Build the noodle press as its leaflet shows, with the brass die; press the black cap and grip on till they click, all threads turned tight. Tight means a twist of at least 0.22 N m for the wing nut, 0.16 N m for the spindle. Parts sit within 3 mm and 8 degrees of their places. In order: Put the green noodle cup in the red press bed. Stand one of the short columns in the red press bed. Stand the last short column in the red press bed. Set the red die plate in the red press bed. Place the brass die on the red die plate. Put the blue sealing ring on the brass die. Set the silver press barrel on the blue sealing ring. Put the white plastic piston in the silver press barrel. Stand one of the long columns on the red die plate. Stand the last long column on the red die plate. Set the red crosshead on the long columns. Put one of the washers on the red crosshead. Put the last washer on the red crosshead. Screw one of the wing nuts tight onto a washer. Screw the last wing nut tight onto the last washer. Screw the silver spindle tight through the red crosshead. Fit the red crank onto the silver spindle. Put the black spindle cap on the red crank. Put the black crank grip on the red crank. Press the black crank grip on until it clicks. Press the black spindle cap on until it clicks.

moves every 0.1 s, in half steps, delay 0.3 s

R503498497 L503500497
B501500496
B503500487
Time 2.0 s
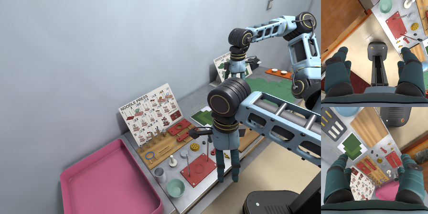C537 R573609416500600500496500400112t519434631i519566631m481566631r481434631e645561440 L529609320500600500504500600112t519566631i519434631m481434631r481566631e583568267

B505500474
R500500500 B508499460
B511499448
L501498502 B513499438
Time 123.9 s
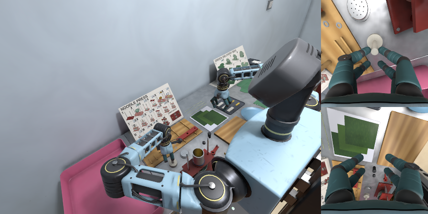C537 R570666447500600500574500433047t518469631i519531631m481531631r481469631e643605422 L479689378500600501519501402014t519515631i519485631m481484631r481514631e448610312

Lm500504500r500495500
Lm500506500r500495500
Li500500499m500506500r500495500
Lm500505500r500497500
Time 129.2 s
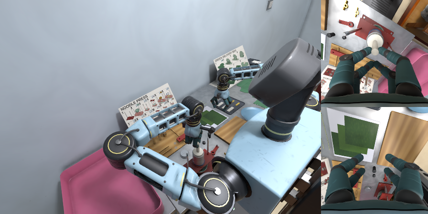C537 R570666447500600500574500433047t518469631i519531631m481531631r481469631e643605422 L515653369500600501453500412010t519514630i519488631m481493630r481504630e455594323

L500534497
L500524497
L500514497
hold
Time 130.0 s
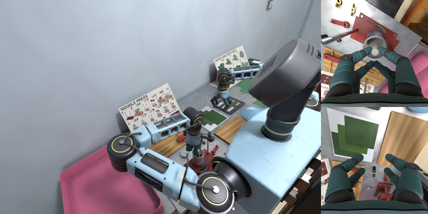C537 R570666447500600500574500433047t518469631i519531631m481531631r481469631e643605422 L515665369500600501453501412010t519514630i519488630m481493630r481504630e455598324

Lt500501500i500499500m500499500r500501500
L500496497t500503500i500497500m500497500r500503500
L499478496t500505500i500495500m500495500r500505500
L498456497501498502500t500502500i500498500m500494500r500507500
L497442500501492502500t500508500i500492500m500488500r500515500
L491442504501482502500t500505500m500489500r500514500
L477460515501456504500m500491500
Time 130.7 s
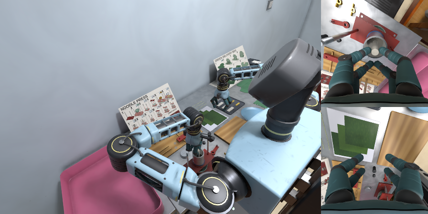C537 R570666447500600500574500433047t518469631i519531631m481531631r481469631e643605422 L515664369500600501453501412018t519518630i519484631m481489631r481508631e454597324

L461480528502428506500e504478495
L450496536502404509500
L442504542501390512500
L440508543500384513500
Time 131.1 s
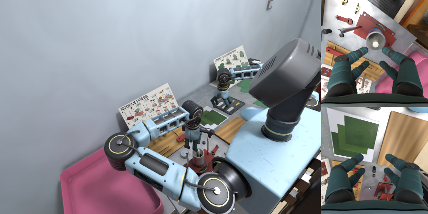C537 R570666447500600500574500433047t518469631i519531631m481531631r481469631e643605422 L513655371498600501466501406030t519524631i519478631m481478631r481522631e455593323

L437510543497382512500
L438510545495382514500
L436510544494384512500e516498528
L437510546493384510500e517498529
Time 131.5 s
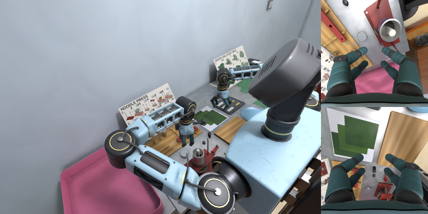C537 R570666447500600500574500433047t518469631i519531631m481531631r481469631e643605422 L503656378492600498528500404031t519524631i519477631m481477631r481523631e456592324

L436510544492384509500
L437510543490382507500
L436512544491382504500
L436512544490382503500
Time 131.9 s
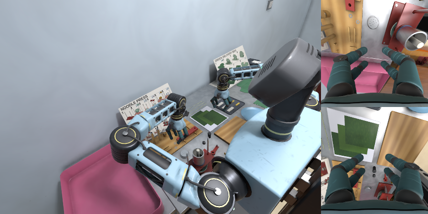C537 R570666447500600500574500433047t518469631i519531631m481531631r481469631e643605422 L493658386491599487582500443031t519524631i519477631m481477631r481523631e459592329

L436510544490384500500
L434510543490384497500
L436510541491384494500
L433512541491384494500e514526525
